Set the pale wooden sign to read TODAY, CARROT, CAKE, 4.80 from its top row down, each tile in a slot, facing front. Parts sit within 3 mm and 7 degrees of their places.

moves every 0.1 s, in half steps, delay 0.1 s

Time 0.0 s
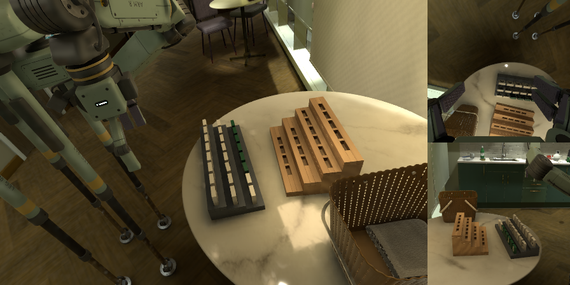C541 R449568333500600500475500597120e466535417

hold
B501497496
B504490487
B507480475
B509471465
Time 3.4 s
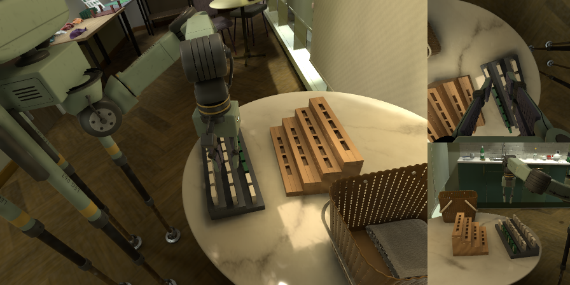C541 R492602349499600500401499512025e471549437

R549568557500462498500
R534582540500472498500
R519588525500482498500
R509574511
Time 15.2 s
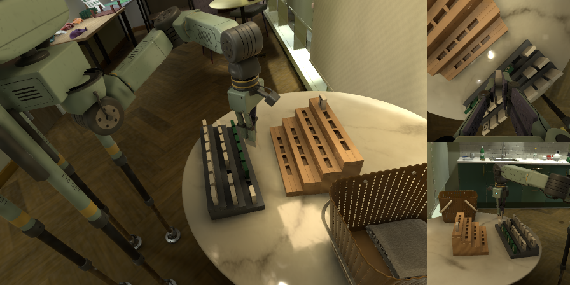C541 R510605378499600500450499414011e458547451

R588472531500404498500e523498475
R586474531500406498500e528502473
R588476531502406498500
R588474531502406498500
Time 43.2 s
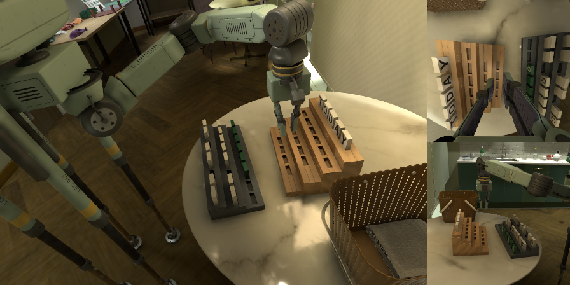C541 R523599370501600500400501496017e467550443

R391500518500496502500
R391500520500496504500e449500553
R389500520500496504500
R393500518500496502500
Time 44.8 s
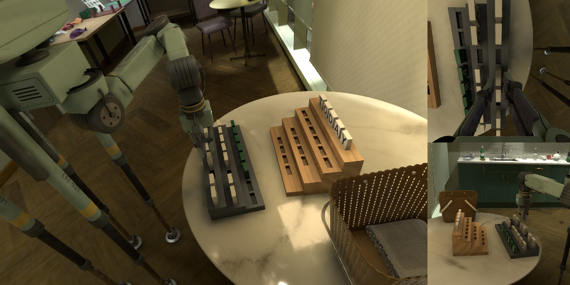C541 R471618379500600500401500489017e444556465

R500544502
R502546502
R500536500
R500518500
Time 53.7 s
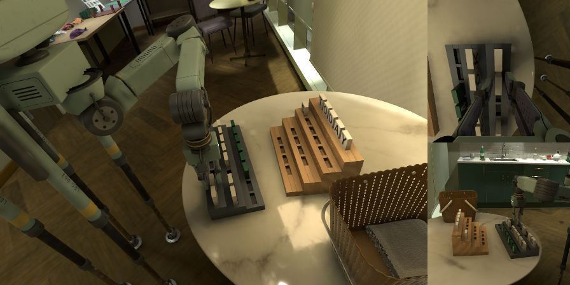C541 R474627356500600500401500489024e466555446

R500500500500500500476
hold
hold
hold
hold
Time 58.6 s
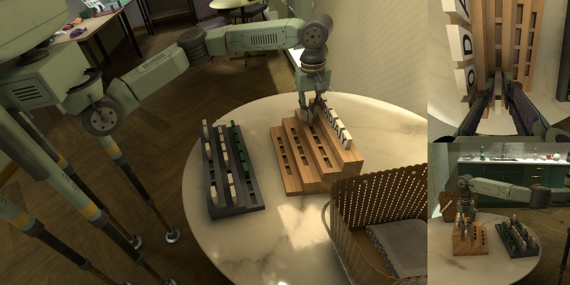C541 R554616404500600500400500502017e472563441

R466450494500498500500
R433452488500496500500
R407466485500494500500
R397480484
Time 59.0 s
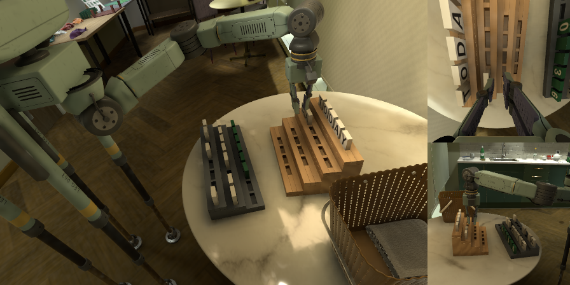C541 R542607402501600500400501499017e465558448

R391490482500494502500e443498555
R391492482500494502500e445496547
R389494482498494502500
R387494482498494502500
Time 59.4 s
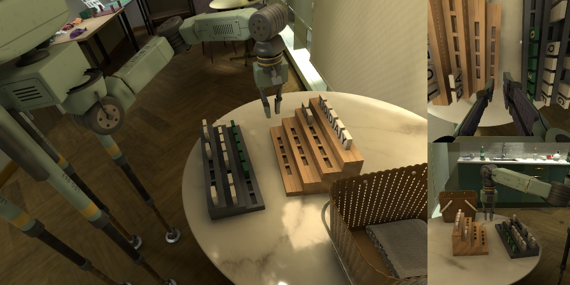C541 R519605398501600500400501495017e453556459

R387494482500494504500
R391496482500494504500
R393506482
R397522484500496502500
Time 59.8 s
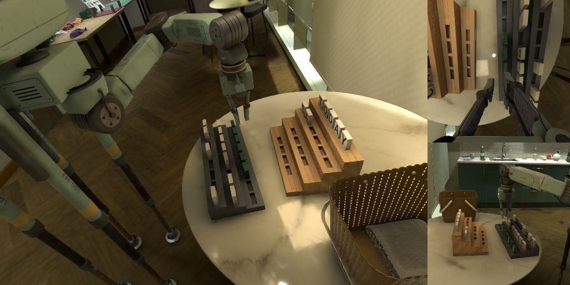C541 R495605394501600500400501492017e441554466

R423554488500496502500
R448578491498496502500
R472574494
R490552497
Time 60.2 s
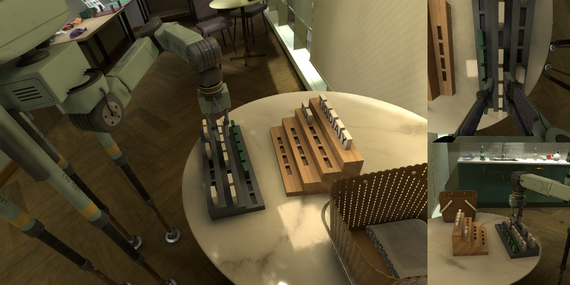C541 R483618392501600500401501489017e436559470

R498526500
hold
R500500500
hold
R500504500500500500507
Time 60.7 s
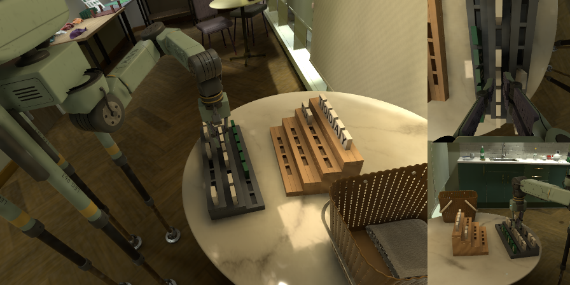C541 R483621392500600500401500489017e437560470

R500524500
R500544500
R500548500
R500536500
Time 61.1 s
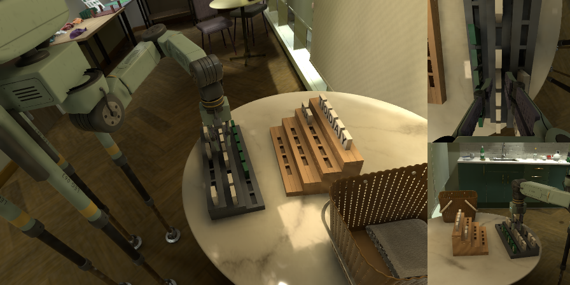C541 R483628392500600500401500489024e437564470

R500520500
hold
hold
hold
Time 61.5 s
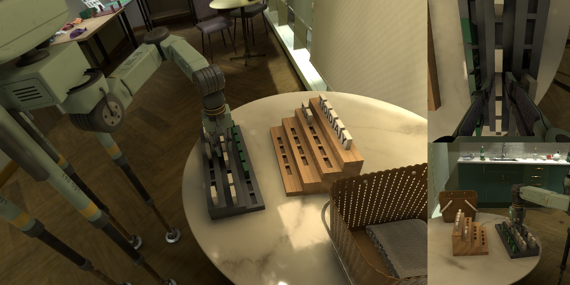C541 R483631392500600500401500489024e438565470

hold
R500500500500500500476
hold
hold
hold
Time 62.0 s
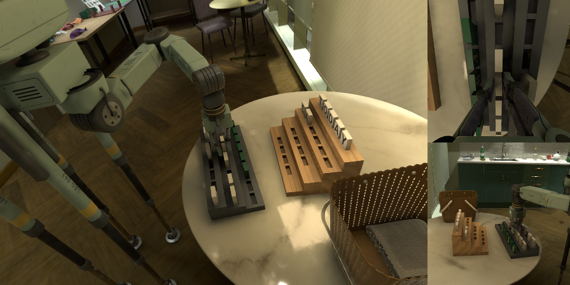C541 R483631392500600500401500489012e438565470

hold
hold
hold
hold
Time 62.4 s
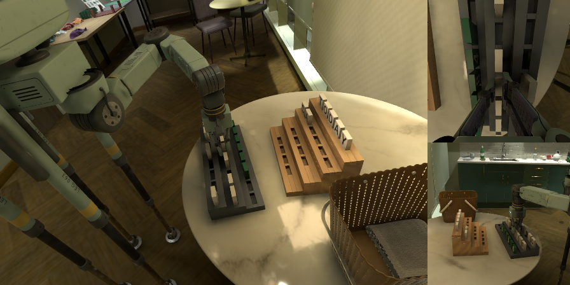C541 R483631392500600500401500489011e438565470

R500480500
R502458500
R510434501
R524418499
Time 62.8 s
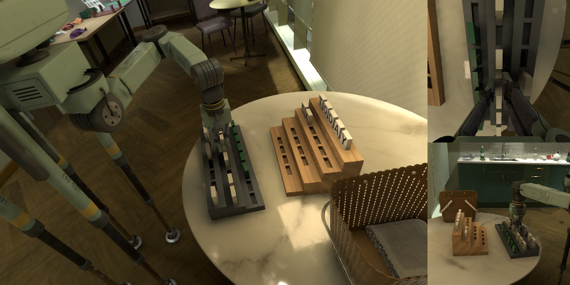C541 R484623392501600500401501489011e437561470

R548420501500504502500
R572434500
R592452499500504500500
R600468500500506498500
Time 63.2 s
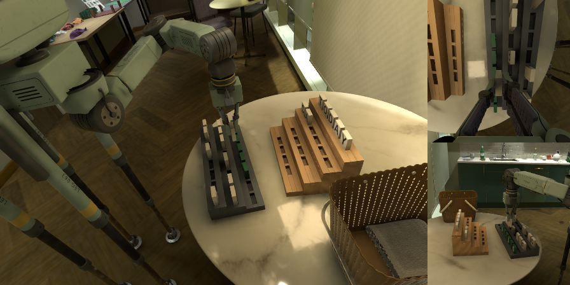C541 R498609392499600499400499491011e444555464

R602476500502506498500
R602478500502506498500
R604478500500506498500
R604480500500504498500
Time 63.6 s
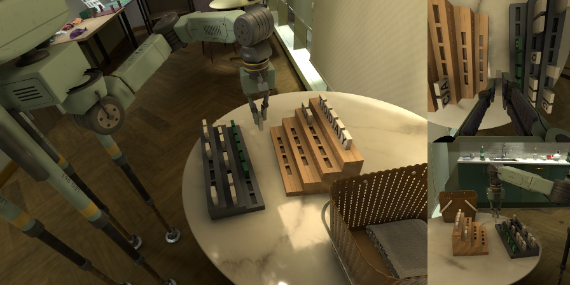C541 R520603392499600500400499496011e457554455

R604480500500504498500
R602482500502506498500
R606492500502506496500
R598508499500504496500
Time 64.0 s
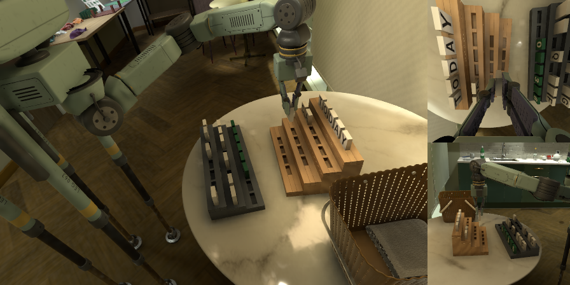C541 R542600392499600500400499500011e469554442

R576542502500504498500
R550570503
R524566501
R508542500
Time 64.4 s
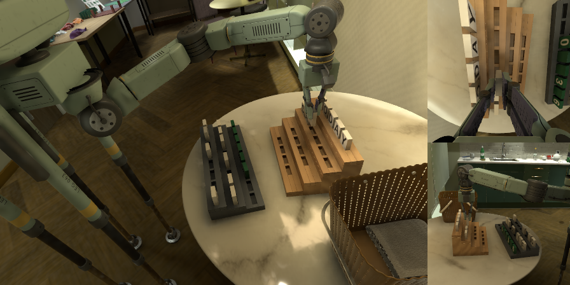C541 R554611392499600500400499501011e475560435

R502520500
hold
hold
hold
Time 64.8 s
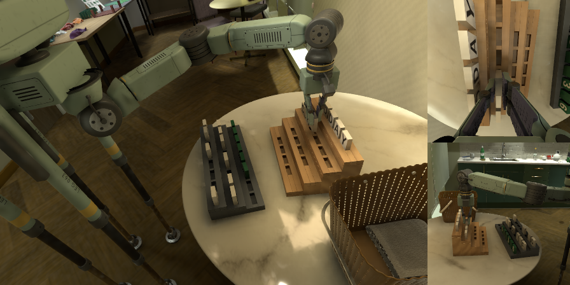C541 R554613392500600500400500501011e476561436

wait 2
R500510502
R500520502
R500526502
R500522500
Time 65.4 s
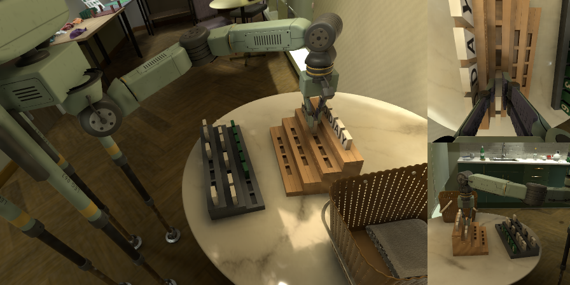C541 R554617392500600500400500501011e476563436

R500514500
hold
hold
R500500500500502500510
R500500500500502500506
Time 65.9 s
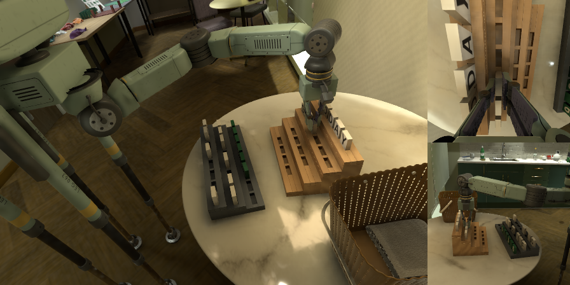C541 R554618392500600500400500502011e476564436

hold
hold
R500496500
R500480500
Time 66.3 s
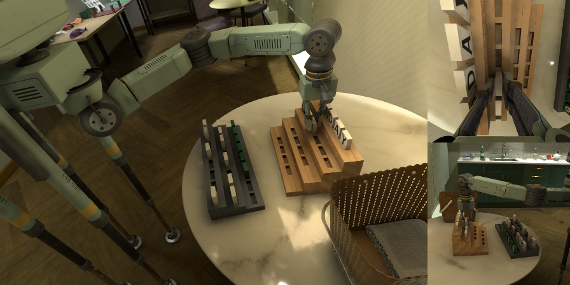C541 R554618392500600500400500502017e476564436

R494460500
R464450504500498500500
R431452512500496500500
R407466517500494500500
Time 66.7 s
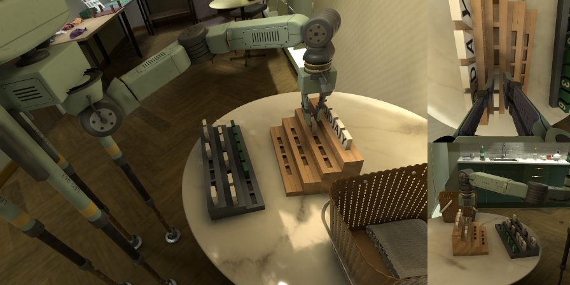C541 R549610393500600500400500501017e471559441

R393480518500494500500
R387490518500494502500
R389492518500494502500e432498562
R389494516500494502500e431498556
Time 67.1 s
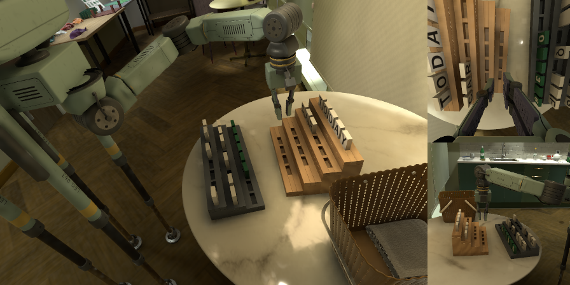C541 R527606396501600500400501497017e456556456

R389494518500494502500
R387492518500494504500
R389494518498494504500
R389506516498494502500
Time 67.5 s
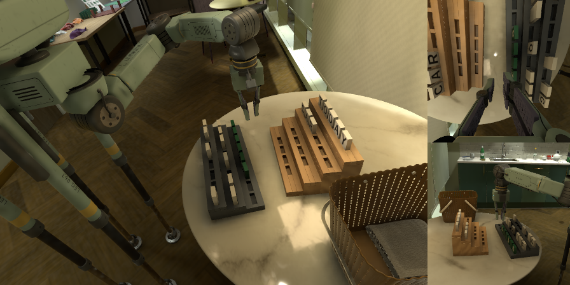C541 R503604400501600500400501493017e439554467

R395522516500496502500
R421552512500496504500
R448578507
R472576504
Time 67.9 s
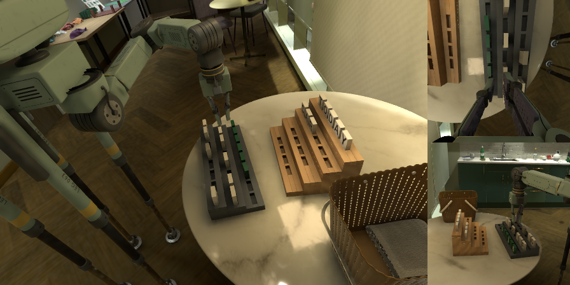C541 R484612403501600500401501489017e426559474

R490552501
R498526500
hold
hold
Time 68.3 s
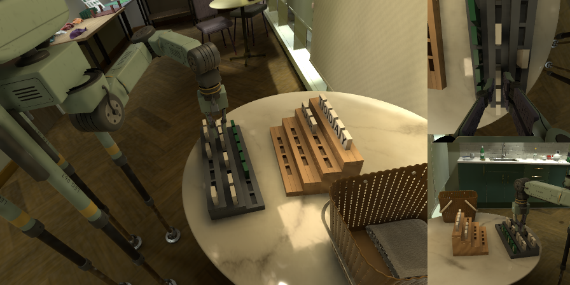C541 R482621403500600500401500489017e426563474

R500500500
R500504500500500500507
R500524500
R500544500
R500546502
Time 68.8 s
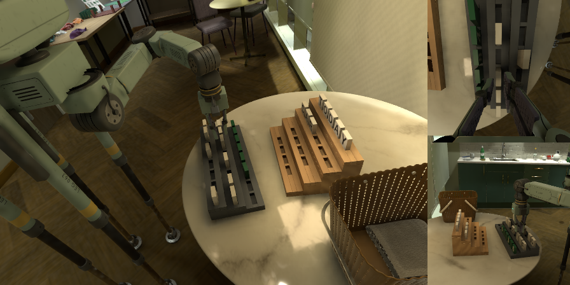C541 R482625403500600500401500489024e426565475

R500536502
R500520500
hold
hold
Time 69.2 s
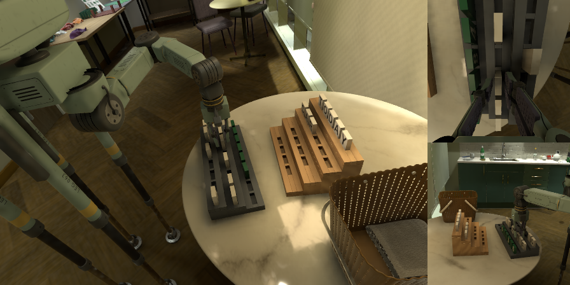C541 R482631403499600500401499489024e426567475

hold
hold
R500500500500500500476
hold
hold
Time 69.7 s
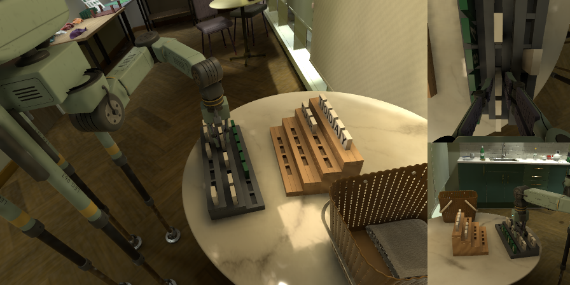C541 R482631403500600500401500489019e426567475

hold
hold
hold
hold
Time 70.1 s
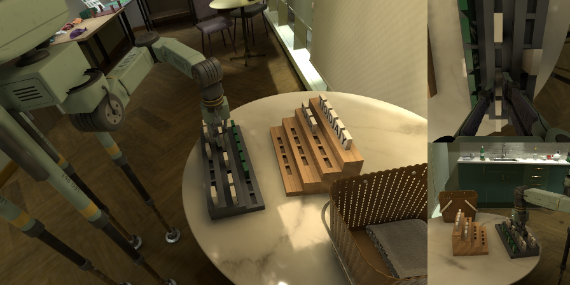C541 R482631403500600500401500489011e426567475

hold
R500480500
R504460498
R526446493
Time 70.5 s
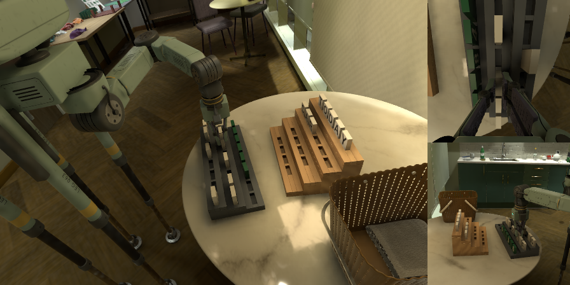C541 R482627403500600500401500489011e426565475

R551438485500502500500
R575444476500504500500
R586458471500504500500
R594464469500506498500
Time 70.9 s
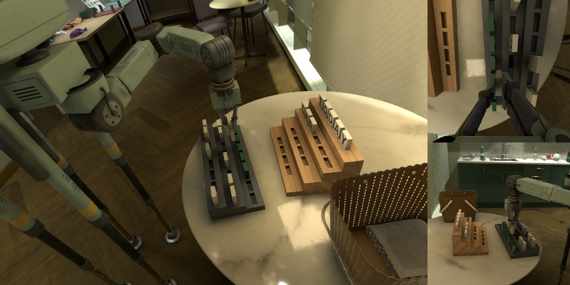C541 R496616399499600500400499491011e439559468

R594468469500506498500
R594470469500504498500
R594470471500504498500
R596468469500504498500
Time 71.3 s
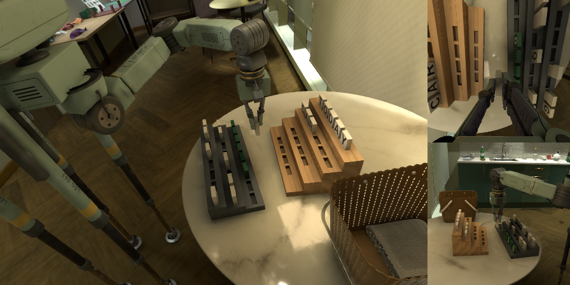C541 R517609392499600499400499495011e455556457

R596468469500504498500
R596470471502506498500
R596472471
R598480469500504498500
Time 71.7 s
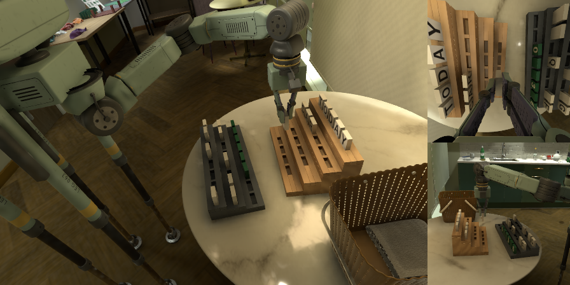C541 R537602386499600500400499499011e469554442

R592498471500506496500
R571534480
R547564487
R524566495
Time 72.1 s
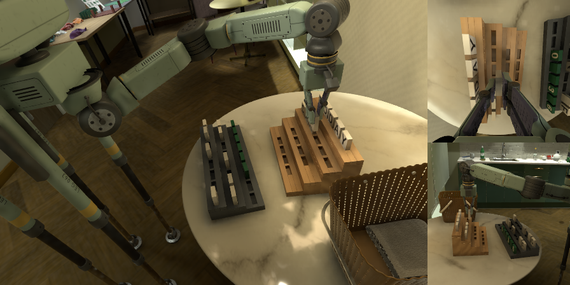C541 R553607380499600500400499501011e478558430

R510544501
R502520500
hold
hold
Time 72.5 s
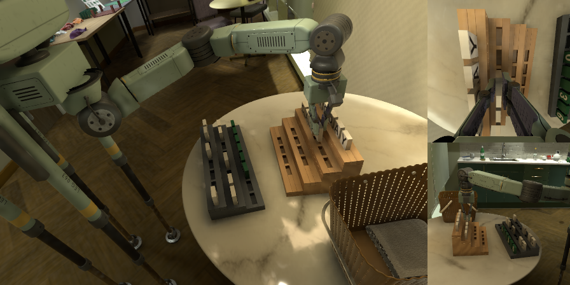C541 R554613380500600500400500501011e479561430

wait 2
R500510502500502500500
R500520502
R500526502
R500524502
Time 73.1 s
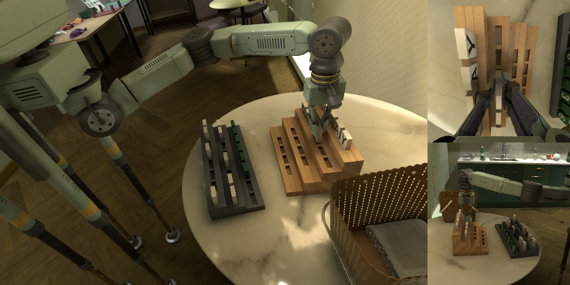C541 R554616381500600500400500502011e479562431

R500514500
R500506500
hold
hold
R500500500500500502510
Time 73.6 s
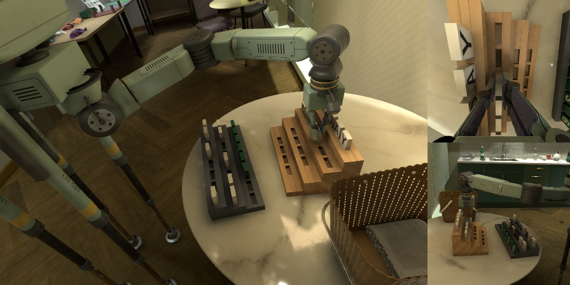C541 R554618381500600500400500502011e479563431

R500500500500500502506
hold
hold
R500490500
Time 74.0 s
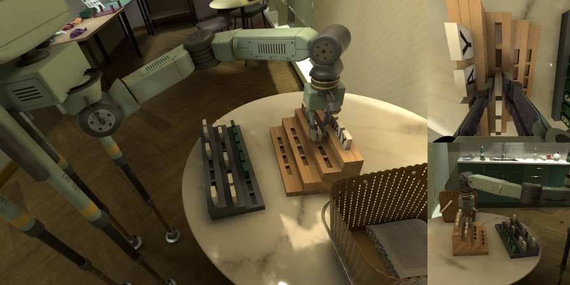C541 R554618381500600500400500502017e479563431

R500470500
R484452495
R455444485500498498500
R427452476500496500500
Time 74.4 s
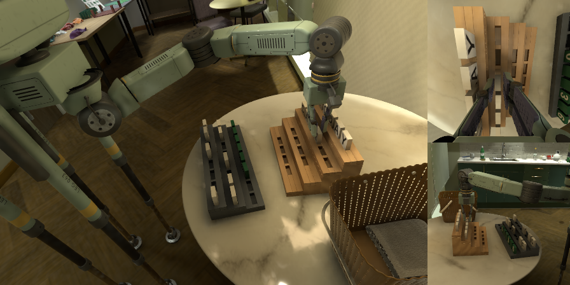C541 R551611380500600500400500502017e477559432

R408468467500494500500
R398486464500494502500
R392492464500494502500
R396494464500494502500e476492529
